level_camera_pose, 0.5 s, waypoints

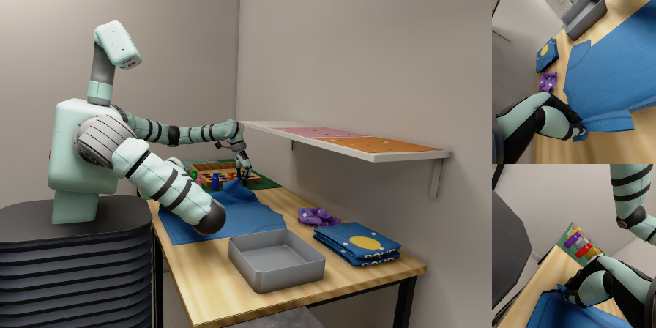R -283 413 1156, -8 98 20, -21 -21 95, 0, tips 12 30 105, 18 42 105, 4 44 107. L -6 349 1293, -14 96 25, -74 -27 62, 0, tips 14 -32 106, 18 -44 106, 5 -41 104. Base. Camera 1242, 1 22 98, 100 -4 0
R429603539492598520479479595000t500500500i500500500m500500500 L499587573486596525426473562000t500500500i500500500m500500500 B500500500

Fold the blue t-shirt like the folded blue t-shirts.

R431603536490597523479475594000t506534481i496477486m500485491 L502586565484594530428468562000t504463480i498524487m500508496
